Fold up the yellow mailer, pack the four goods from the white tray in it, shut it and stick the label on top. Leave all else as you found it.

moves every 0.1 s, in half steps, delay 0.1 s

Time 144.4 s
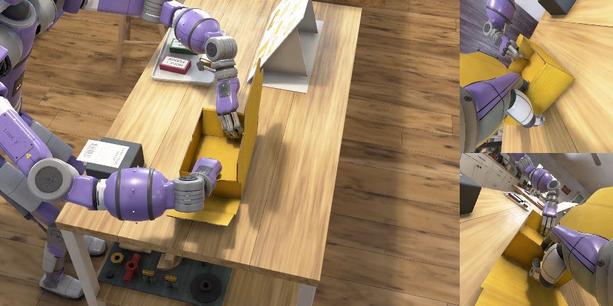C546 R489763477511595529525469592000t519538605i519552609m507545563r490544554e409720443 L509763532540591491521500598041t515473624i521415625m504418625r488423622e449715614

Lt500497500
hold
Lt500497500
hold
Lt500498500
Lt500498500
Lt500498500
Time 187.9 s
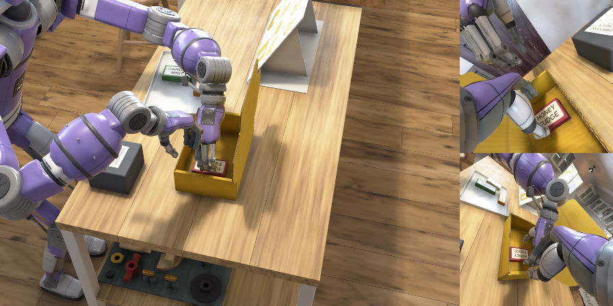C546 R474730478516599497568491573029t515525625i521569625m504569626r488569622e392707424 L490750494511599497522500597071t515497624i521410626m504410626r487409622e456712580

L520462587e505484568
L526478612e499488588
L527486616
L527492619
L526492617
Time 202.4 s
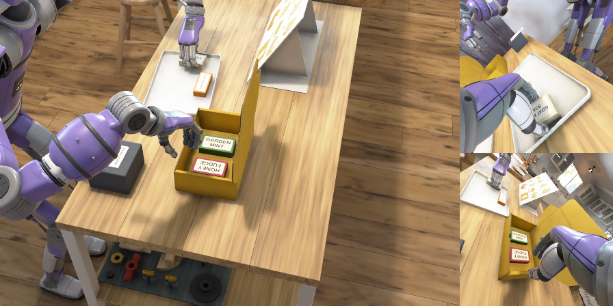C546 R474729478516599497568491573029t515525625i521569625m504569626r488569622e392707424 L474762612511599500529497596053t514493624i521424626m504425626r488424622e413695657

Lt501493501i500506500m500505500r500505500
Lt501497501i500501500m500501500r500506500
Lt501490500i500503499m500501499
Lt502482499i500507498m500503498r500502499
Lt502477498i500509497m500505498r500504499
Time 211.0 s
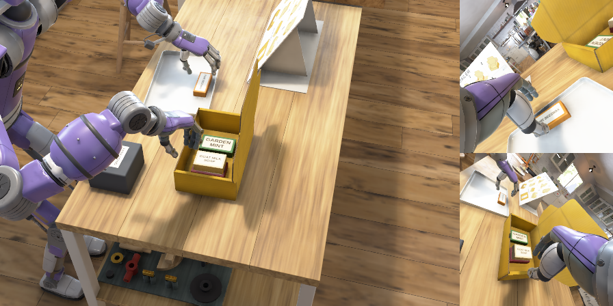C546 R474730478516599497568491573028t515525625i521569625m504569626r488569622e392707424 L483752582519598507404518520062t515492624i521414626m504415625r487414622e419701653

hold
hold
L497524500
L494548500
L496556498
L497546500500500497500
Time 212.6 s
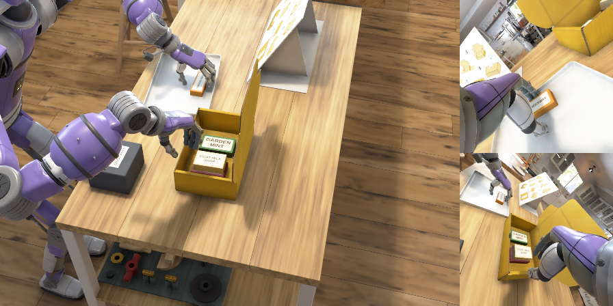C546 R474730478516599497568492573028t515525625i521569625m504569626r488569622e392707424 L479764582510599509402508519062t515492624i521414626m504415625r487414622e419705652

L503502500504500513500
hold
hold
hold
Lt500494500i500504499m500505500r500505500
hold
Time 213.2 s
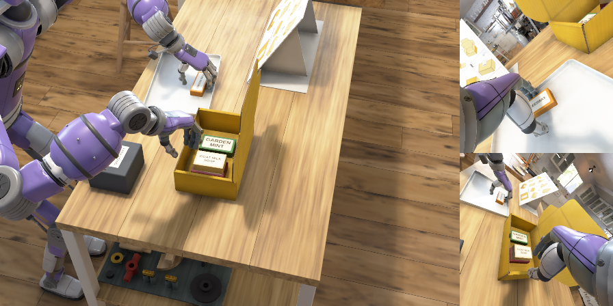C546 R474730478516599497568491573028t515525625i521569625m504569626r488569622e392707424 L479764582502599510402500519062t515492624i521415626m504415625r487414622e421706650

Li500505500m500505500r500505500
Lt500496500i500505500m500505500r500505500
Lt500496500i500505500m500505500r500505500
Lt500496500i500505500m500505500r500505500
Lt500496500i500505500m500505500r500505500
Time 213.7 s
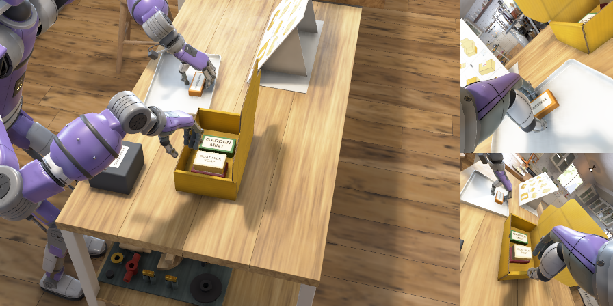C546 R474730478516599497568491573028t515525625i521569625m504569626r488569622e392707424 L479765582502599510402500519045t515484624i521423625m504423625r487423622e421706650

Lt500497500i500504500m500505500r500505500
Lt500496500i500504500m500505500r500506500
Lt500496500i500504500m500505500r500506500
Lt500501500i500504500m501500500r500506500
Lt500496500i500501500m500501500r500501499
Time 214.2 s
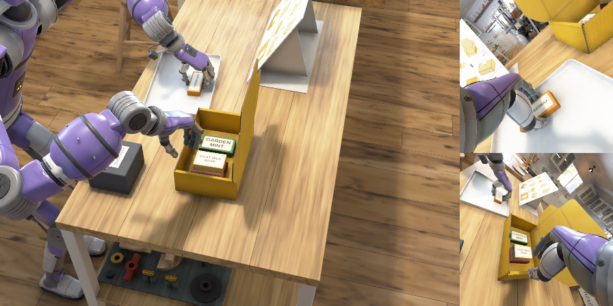C546 R474730478516599497568491573028t515525625i521569625m504569626r488569622e392707424 L479764582502599510402500519037t516481625i521429625m504429626r487431622e421706650

Lt500488498i500503499m500502499r500502499
Lt500481496i500506498m500504498r500502499
Lt500482496i500508498m500505498
Lt500482496i499510498m500506498
Lr501503499
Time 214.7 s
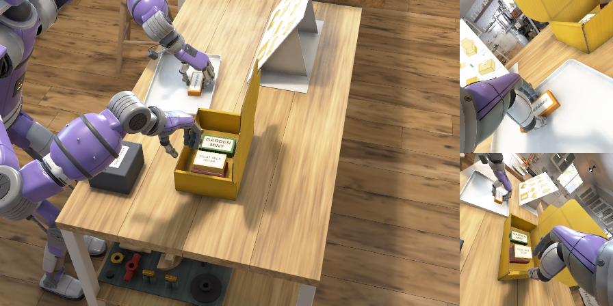C546 R474730478516599497568491573028t515525625i521569625m504569626r488569622e392707424 L479765582502599510402500519035t516479624i521429625m504429625r487431622e421706650

hold
hold
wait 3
L500486500
L500458500e503478503
L507436493500506500500
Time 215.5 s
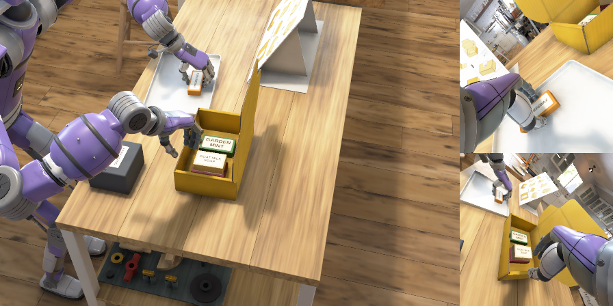C546 R474730478516599497568492573028t515525625i521569625m504569626r488569622e392707424 L479763582502599510402500519035t516479624i520429625m504430625r488431621e421706650

L518428481500518500500t499482496i500509498m501506499r500502500
L518442481500520500500
L510470491
L503492497
hold
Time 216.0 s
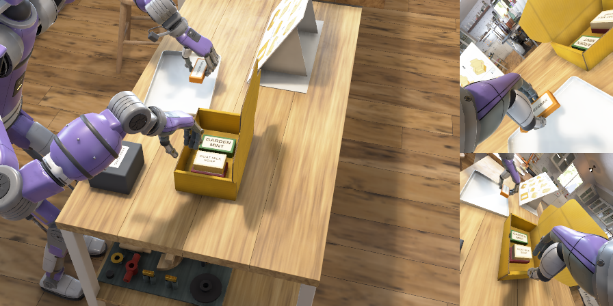C546 R474730478516599497568492573028t515525625i521569625m504569626r488569622e392707424 L482749579503599510404500530035t516479624i521429625m504430625r487430622e423701650

hold
hold
hold
L500502500
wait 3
L524486476500526500500
L548472451500550500500
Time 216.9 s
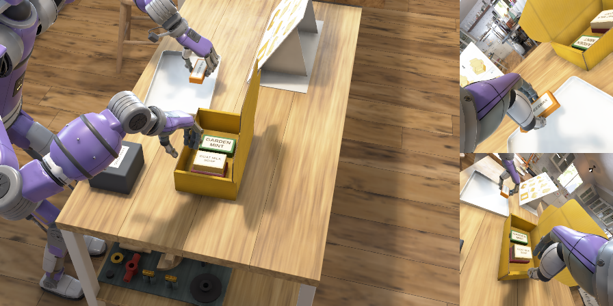C546 R474730478516599497568491573028t515525625i521569625m504569626r488569622e392707424 L482750579503599510404500529035t516479624i521429625m504430625r487430622e423702650

L560466438500560500500
L558470436500560500500
L550474430500562500500
L540478425499562499500
L528484421499560499500e554504440
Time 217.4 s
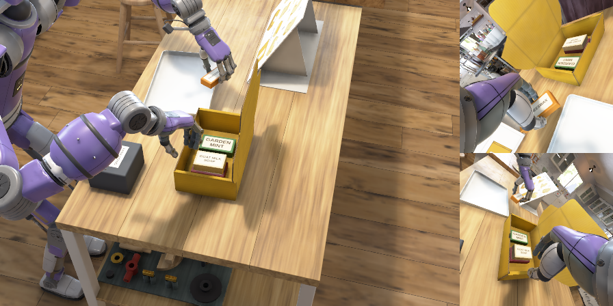C546 R474730478516599497568492573028t515525625i521569625m504569626r488569622e392707424 L496743564507599507431499572035t516479624i521429625m504430625r487430622e435705639

L518488413499560499500
L507492404501560499500t498483496i500509498m500506498r500503499
L498496399501560499500
L489502396499558499500
L482506397499554499500
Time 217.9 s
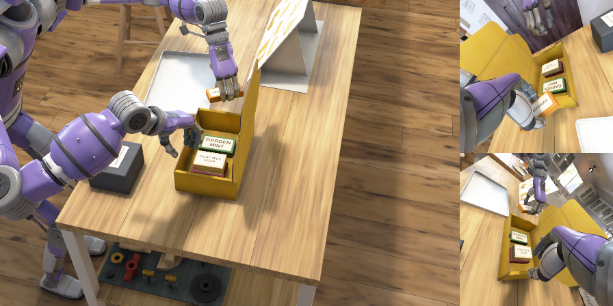C546 R474730478516599497568492573028t515525625i521569625m504569626r488569622e392707424 L500740540510599503479499598035t515479624i521429625m504430625r487430622e449707620

L478508398500552500500
L478506401500550500500
L486504437499530499500
L494500478499510499500
L500500503
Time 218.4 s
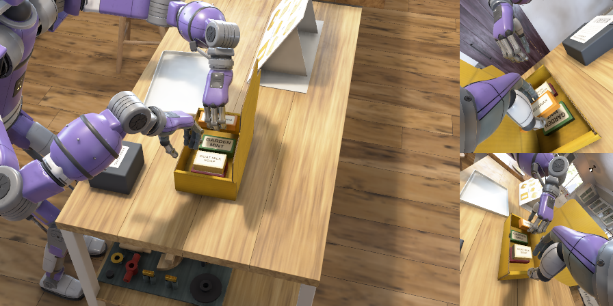C546 R474730478516599497568492573028t515525625i521569625m504569626r488569622e392707424 L495742515510599498522500598035t515479624i521429625m504430625r487430622e456708597

hold
L500506500
L500530497t500482496e499506501
L501558499
L500570500
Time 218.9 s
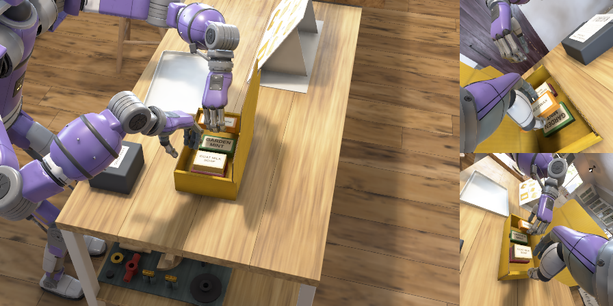C546 R474730478516599497568491573028t515525625i521569625m504569626r488569622e392707424 L495744515510599497522500597035t515479624i521429625m504430625r487430622e456709597

L499568499
L499550499
L500532500
L500516500
hold
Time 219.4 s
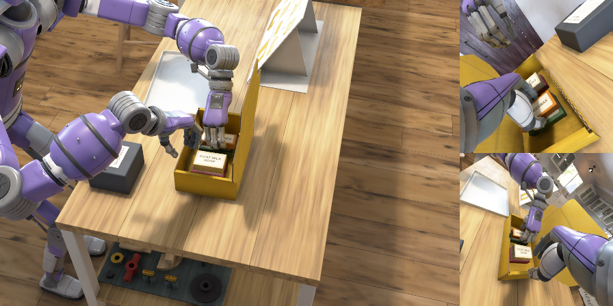C546 R474730478516599497568492573028t515525625i521569625m504569626r488569622e392707424 L495759515510599497522500597035t515479624i521429625m504430625r487430622e454716597

hold
Lt500491498i500504499m500503499r500501500
Lt500499500i500501500m500501500r500501500
Lt500501500i500499500m500499500r500499500
Lt500501500i500498500m500498500r500498500
Lt500501500i500497500m500497500r500497500
Lt500502500i500497500m500497500r500497500
Lt500507500i500493500m500492500r500490500
Lt500505500
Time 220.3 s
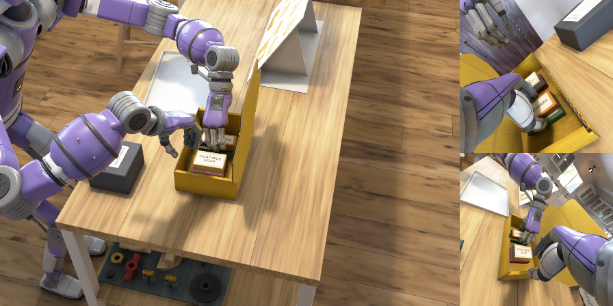C546 R474730478516599497568491573028t515525625i521569625m504569626r488569622e392707424 L495759515510599497522500597042t515483624i521425625m504426625r487426622e454716597

hold
hold
hold
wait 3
L500480500
L500440500
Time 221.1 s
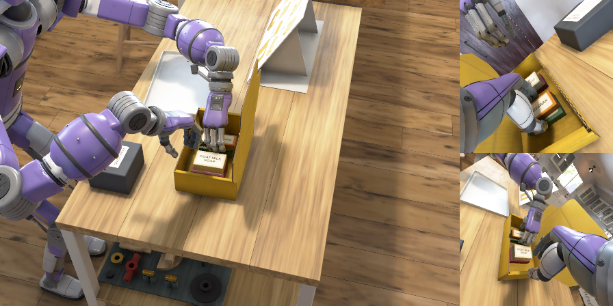C546 R474730478516599497568491573028t515525625i521569625m504569626r488569622e392707424 L495759515510599497522500597052t515487624i521420625m504419625r487418622e454716597

L491412502499492501500
L477408507496478501500e504464540
L462416515491460502500
L448428520487446504500
L441440521484440504500
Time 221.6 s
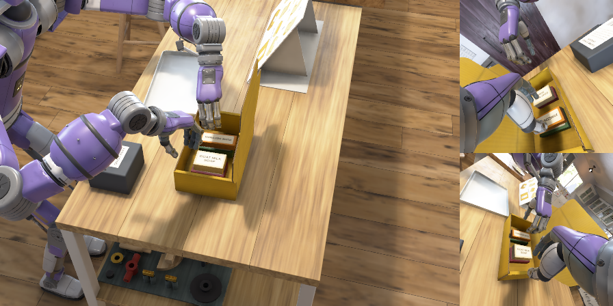C546 R474730478516599497568491573028t515525625i521569625m504569626r488569622e392707424 L489738517510599495502505600052t515487624i521420625m504419625r487418622e455709605

L437442523484436504500
L451456515487450504500
L474476507
L493494501499494501500
hold
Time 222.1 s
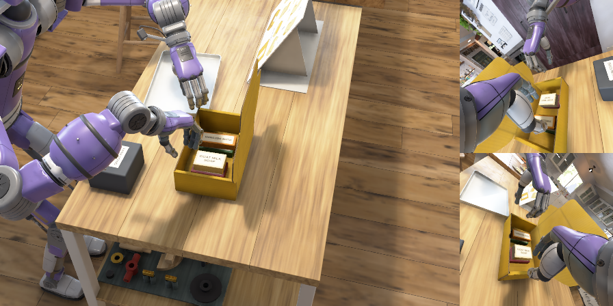C546 R474730478516599497568491573028t515525625i521569625m504569626r488569622e392707424 L478727521512599489463514592052t515487624i521420625m504419625r487418622e450707618

hold
R500494500 L500496500
R500482500e501498507 L500482500e498500491
R500464500e501490513 L500464500e494494487
R500448500500500497500e502478514 L501450499e492480485
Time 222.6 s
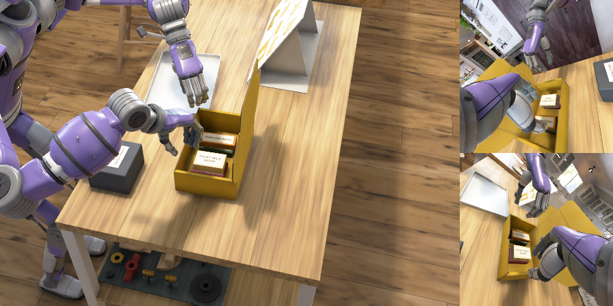C546 R474727478516599497568491573028t515525625i521569625m504569626r488569622e393707425 L478724521512599489463514592052t515487624i521420625m504419625r487418622e450707617

R500442500e505472514 L500444500e495472486
R500448500e504468513 L500448500e493470490
R500454500e501464513 L500454500500500497500e492466491
R500458500e499464511 L500458500e490466492
R500458500e498464513 L500458500500500500500e490466492
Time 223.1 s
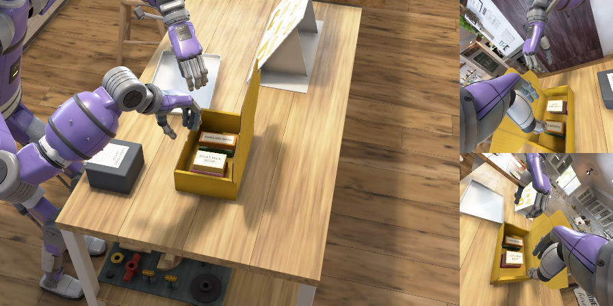C546 R474713478517598497567491573028t515525625i521569625m504569626r488569622e393699428 L478710521513599489463515592052t515487624i521420625m504419625r487418622e449699614

R500462500e497466514 L500462500e486468491
R500478500e492472515 L500476500e480474493
R500496500500500503500e494488514 L500496500501500501500e483490494
Le493502495
R500506500
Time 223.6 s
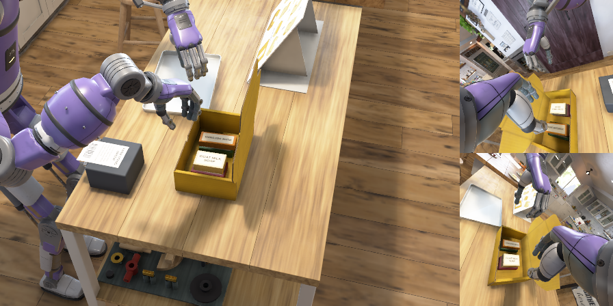C546 R474707478516599497568491573028t515525625i521569625m504569626r488569622e392692432 L478704521512599490463514592052t515487624i521420625m504419625r487418622e445692612

L500496500500500500500
hold
hold
Le495518488
Le490538474
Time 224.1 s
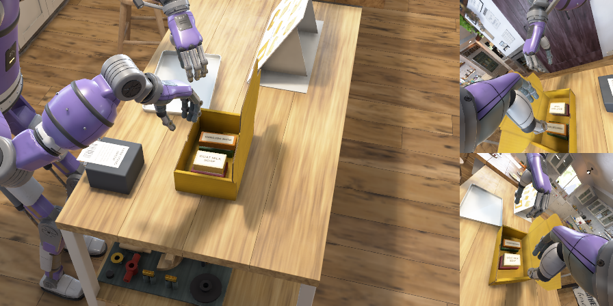C546 R474707478516599497568491573028t515525625i521569625m504569626r488569622e392693432 L478704521512599490463514592052t515487624i521420625m504419625r487418622e445693611

Le486548464
Le486550458
Le486544458
hold
hold
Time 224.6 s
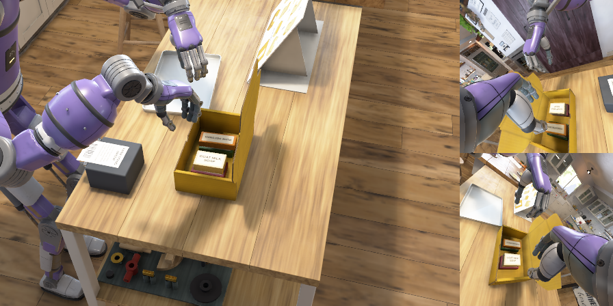C546 R474707478516599497568491573028t515525625i521569625m504569626r488569622e392693432 L478704521511599490463514592052t515487624i521420625m504419625r487418622e441704603

hold
hold
Re497490494
Re494472484
R500498500e491460478
Re491456478
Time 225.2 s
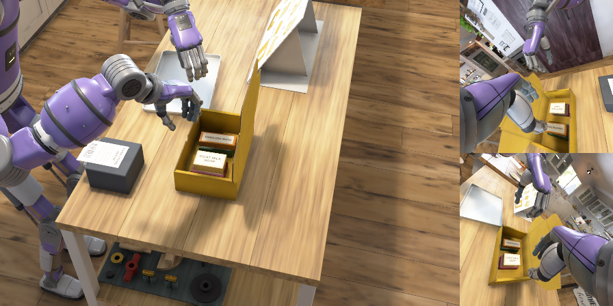C546 R474707478516599497568492573028t515525625i521569625m504569626r488569622e391690431 L478704521512599490463514592052t515487624i521420625m504419625r487418622e441705602

Re492456480
Re495466486
hold
hold
hold
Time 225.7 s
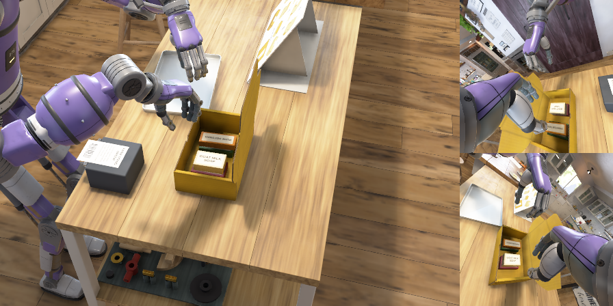C546 R474707478516599497568492573028t515525625i521569625m504569626r488569622e390681426 L478704521512599490463514592052t515487624i521420625m504419625r487418622e441705602

L531484483493476495500t500496500i500503500m500503500r501503500
L560468467486452491500t500490500i500508500m500509500r501509500
L573460458484440488500t500487500i500512500m500512500r500512500
L573460458484440488500t500489500i500511500m500511500r500512500
L574460457484438488500t501492499i500504500m500502499r500506500
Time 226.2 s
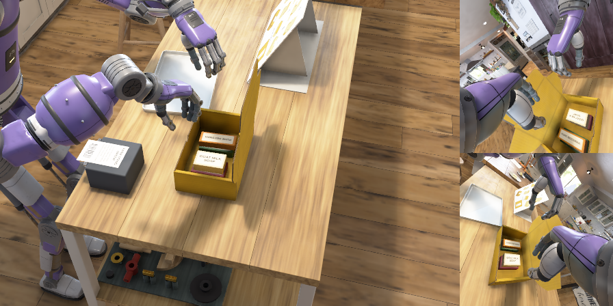C546 R474707478516599497568491573028t515525625i521569625m504569626r488569622e390681426 L490698514521597487437524574032t515477624i521430625m504430626r487429622e443703595

L574460457484438488500t500501500m500502500
L574462457485440487500t500500499i500501500m500501500r500501500e517460430
L574468457485442487500t501488497i500508498m500505499e516454431
L567494466488456490500t500499500i500501500m500502500
L554526476493474493500t500497500i500502500m500502500
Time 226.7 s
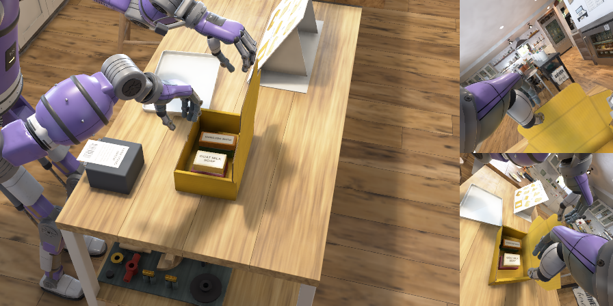C546 R474707478516599497568491573028t515525625i521569625m504569626r488569622e390681426 L510689503537592489412538528016t516467623i521437624m504435625r488433622e447695577

L533546489t500491498i500506499m500504499
L513550496499496499500t499503501i500499501m500499500
L501534501
Li500495501
hold
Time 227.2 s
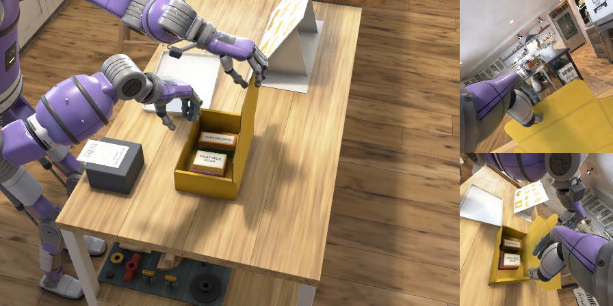C546 R474707478516599497568491573028t515525625i521569625m504569626r488569622e390681426 L516698501539591490411540520020t515470624i521435625m504435625r488433622e445698572

hold
Lt501497500i500503500m500502500r500504500
Lt501495500i500505500m500504500r500506500
Li500505500m500505500r500506500
Lt500496500i500505500m500505500r500506500
Lt500496500i500505500m500505500r500506500
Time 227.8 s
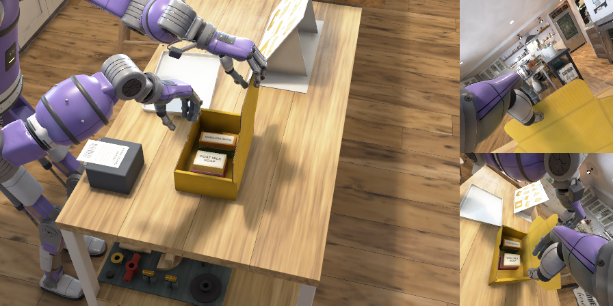C546 R474707478516599497568491573028t515525625i521569625m504569626r488569622e390681426 L516698501539591490411541520013t515467624i521439625m504439625r488440622e445698572

Li500505500m500505500r500506499
Lt500496500i500505500m500505500r500506499
Lt500496500i500505500m500505500r500505500
Lt500501500i500505500m500505500r500500499
Lt500496499i500502499m500500499r500502499
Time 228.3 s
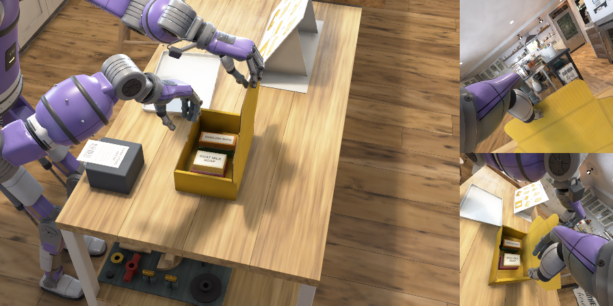C546 R474707478516599497568491573028t515525625i521569625m504569626r488569622e390681426 L516698501539591490411541520002t515464625i521447626m504446625r487446623e445698572

Lt501488496i499505497m500501499r500503499
Lt502480493i499508496m500502498r501502499
Lt502480492i499509496m500505498r501504499
Li500510496r501504498
Li500511496
Lt502482493m501505497
hold
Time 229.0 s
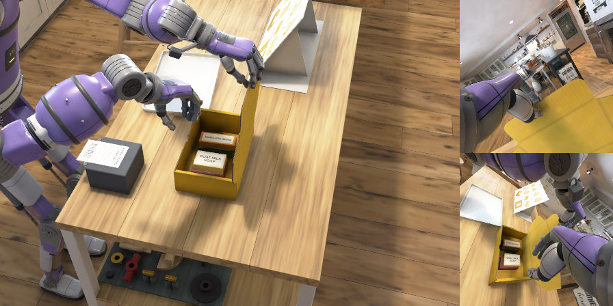C546 R474707478516599497568491573028t515525625i521569625m504569626r488569622e390681426 L516698501539591490411540521000t515461624i522448625m504447625r488446622e445698572

hold
L499500499499500496500
L487504501497500481500
L473506506493500466500
L464510508491500460500
L466512507491498457500e471552543
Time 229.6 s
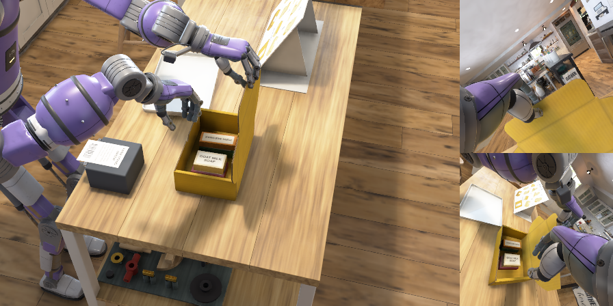C546 R474707478516599497568491573028t515525625i521569625m504569626r488569622e390681426 L513698502550586488417552520000t516461624i522448625m504447624r488446622e443703576

L469516507489498456500
L471520507488500454500
L474522507489500453500
L476526506489500453500
L478530506489498453500i498513494m500506497e465534521
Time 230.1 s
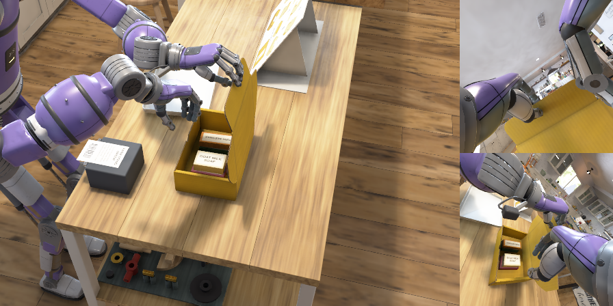C546 R474707478516599497568491573028t515525625i521569625m504569626r488569622e390681426 L506700503580558481444582513000t516461624i522446626m504446625r487445622e434716585

L483532505491498454500
L486534505491500454500
L487538504491500454500
L491540502489500458500
L493540501492500464500
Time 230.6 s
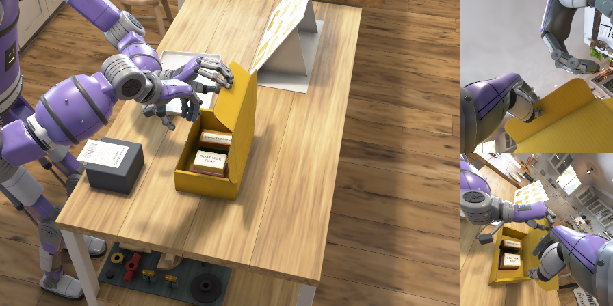C546 R474707478516599497568491573028t515525625i521569625m504569626r488569622e390681426 L501704504596518478482598504000t516460624i523447625m504446625r487445622e427723589

L497540500494500473500
L501538499496500484500
L507536499497500494500t502484494m501507497
L511534498499500499500
L513534496
